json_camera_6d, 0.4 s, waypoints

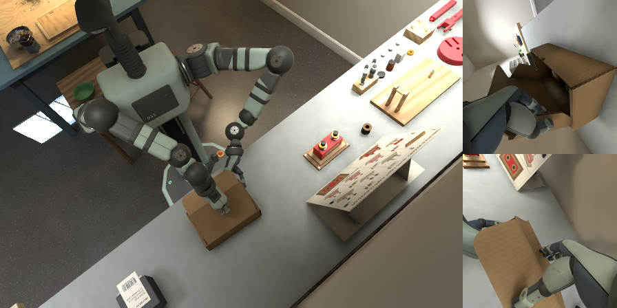R -52 147 1055, -17 18 97, 71 70 0, 81, tips 12 -11 103, 18 88 105, 3 90 105, -11 90 102. L 32 120 1123, 56 82 6, 80 -56 23, 3, tips 12 -25 104, 17 -38 104, 3 -42 103, -11 -48 101. Base. Camera 1170, -15 -45 -88
{"right": {"position": [-0.052, 0.147, 1.055], "rotation": [0.679, -0.690, 0.250, 0.713, 0.701, -0.001], "gripper": 0.081, "thumb": [0.012, -0.011, 0.103], "index": [0.018, 0.088, 0.105], "middle": [0.003, 0.090, 0.105], "ring": [-0.011, 0.090, 0.102]}, "left": {"position": [0.032, 0.120, 1.123], "rotation": [-0.221, 0.078, 0.972, 0.795, -0.562, 0.226], "gripper": 0.003, "thumb": [0.012, -0.025, 0.104], "index": [0.017, -0.038, 0.104], "middle": [0.003, -0.042, 0.103], "ring": [-0.011, -0.048, 0.101]}, "base": [0.000, 0.000, 0.000]}

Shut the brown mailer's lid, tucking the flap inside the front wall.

{"right": {"position": [-0.052, 0.147, 1.055], "rotation": [0.670, -0.697, 0.254, 0.722, 0.692, -0.005], "gripper": 0.081, "thumb": [0.012, -0.009, 0.104], "index": [0.018, 0.089, 0.104], "middle": [0.004, 0.089, 0.105], "ring": [-0.011, 0.089, 0.102]}, "left": {"position": [0.018, 0.071, 1.130], "rotation": [-0.095, -0.211, 0.973, 0.927, -0.374, 0.010], "gripper": 0.030, "thumb": [0.013, -0.014, 0.104], "index": [0.017, -0.061, 0.104], "middle": [0.003, -0.058, 0.104], "ring": [-0.011, -0.060, 0.102]}, "base": [0.000, 0.000, -0.001]}
